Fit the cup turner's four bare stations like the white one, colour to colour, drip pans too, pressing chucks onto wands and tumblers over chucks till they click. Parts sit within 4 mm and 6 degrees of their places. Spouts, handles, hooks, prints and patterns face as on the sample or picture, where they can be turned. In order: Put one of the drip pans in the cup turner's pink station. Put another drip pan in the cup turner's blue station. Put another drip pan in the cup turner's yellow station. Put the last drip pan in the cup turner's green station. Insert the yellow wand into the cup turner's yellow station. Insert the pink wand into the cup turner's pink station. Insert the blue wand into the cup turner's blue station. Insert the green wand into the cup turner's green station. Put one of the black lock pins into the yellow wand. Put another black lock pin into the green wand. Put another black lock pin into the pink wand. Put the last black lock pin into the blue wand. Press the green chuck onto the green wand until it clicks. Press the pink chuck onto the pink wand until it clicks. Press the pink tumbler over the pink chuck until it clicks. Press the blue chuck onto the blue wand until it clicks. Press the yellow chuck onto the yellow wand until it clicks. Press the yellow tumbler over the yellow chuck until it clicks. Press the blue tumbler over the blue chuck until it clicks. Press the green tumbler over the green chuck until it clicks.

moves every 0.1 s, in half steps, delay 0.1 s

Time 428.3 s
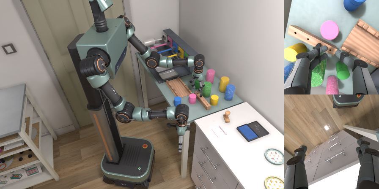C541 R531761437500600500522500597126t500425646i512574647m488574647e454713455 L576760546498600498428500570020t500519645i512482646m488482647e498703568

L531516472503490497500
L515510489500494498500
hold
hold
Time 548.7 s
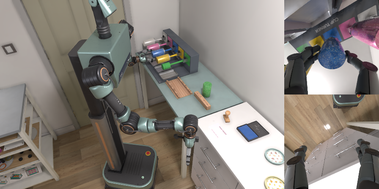C541 R539761417500600500522500598126t500425646i512574647m488574647e462713434 L503755673595497531471450582060t500541645i512463646m488464647e433689617

L464498488i500487500m500487500
L449498479t500507500
L443496469498502498500
L452488446493508494500
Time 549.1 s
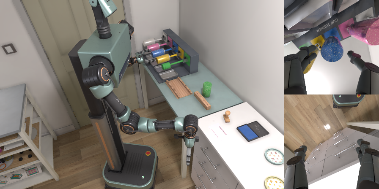C541 R539761417500600500522500598126t500425646i512574647m488574647e462713434 L495756670595497531471450582083t500551645i512451646m488451647e430687616

L472478422486512489500
L492472406484516488500
L508468397482518488500
L524468399484518490500
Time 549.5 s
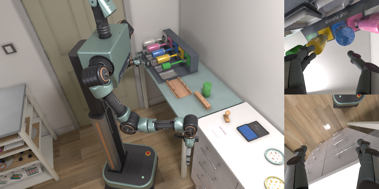C541 R539761417500600500522500598126t500425646i512574647m488574647e462713434 L491751653597493523476460588083t500551645i512450646m488451647e421682615

L534468403483518492500
L545468408483520494500
L552468411485520495500
L562468413482518496500
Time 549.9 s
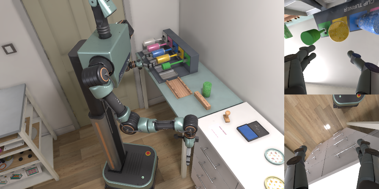C541 R539761417500600500522500598126t500425646i512574647m488574647e462713434 L499745633599490512486473595083t500551645i512450646m488451647e417676617

L567470419482518500500
L572474426481520504500
L575478429480520506500
L581482430479520510500
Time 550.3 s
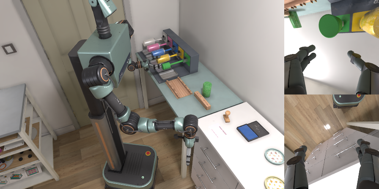C541 R539761417500600500522500598126t500425646i512574647m488574647e462713434 L514739616600492500499486599083t500551645i512450646m488451647e420673621

L582488434478520516500
L581492438475522519500
L578498443477522522500
L577504449478518524500
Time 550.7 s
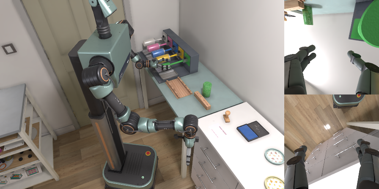C541 R539761417500600500522500598126t500425646i512574647m488574647e462713434 L531738602599502486514504599083t500551645i512450646m488451647e429672626

L573506457478516526500
L570508462479514528500
L565510467481512529500
L564512471481510531500
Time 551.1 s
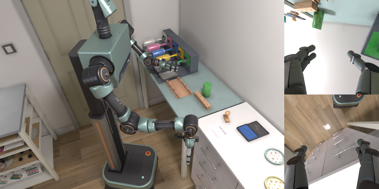C541 R539761417500600500522500598126t500425646i512574647m488574647e462713434 L547740593595517474522522595083t500551645i512450646m488451647e440672629

L562512477481506533500
L559510482482502533500
L554508485484500533500
L541506489490498526500
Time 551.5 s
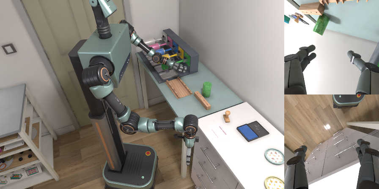C541 R539761417500600500522500598126t500425646i512574647m488574647e462713434 L560743589588534467518540590083t500551645i512450646m488451647e449674630

L525504491494498517500
L515502489495500513500
L513498487493502513500
L515500489495500513500
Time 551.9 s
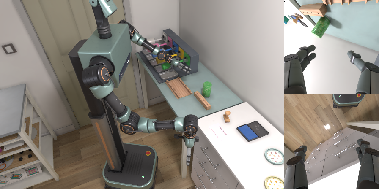C541 R539761417500600500522500598126t500425646i512574647m488574647e462713434 L566745587583544465512547587083t500551645i512450646m488451647e454676629

L522502495497494516500
Re502500500 L533502489494490525500e521528480
L540498478493488533500
L542498475492488535500
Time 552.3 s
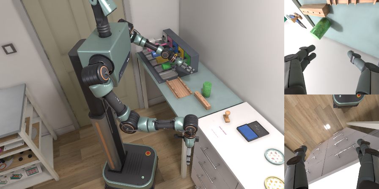C541 R539762417500600500522500598126t500425646i512574647m488574647e462711434 L572746584577554466501552586083t500551645i512450646m488451647e456680626

L539490470492488535500
L532492468494484536500
L530488468499482534500
L528486467499482533500
